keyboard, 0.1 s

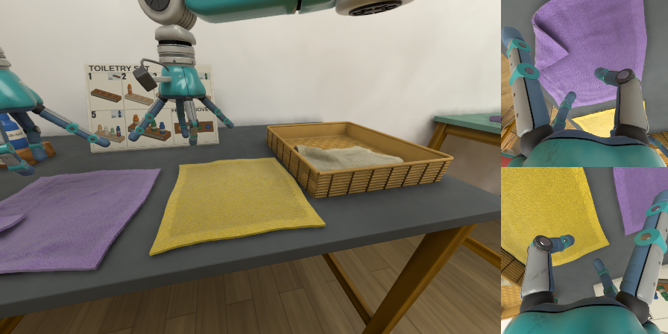R -129 114 357, -1 100 -2, -52 1 85, 43, tips 0 -28 123, 97 0 108, 0 28 123, -96 0 109. L -344 120 252, 0 100 -1, -54 0 84, 43, tips 0 28 124, 92 0 112, 0 -28 123, -95 0 109. Base. Head -25 28. Camera 217, 0 46 89, 100 0 0

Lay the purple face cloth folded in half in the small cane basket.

R> d1 f1 x1 L> d1 w1 B 0 0 0.1
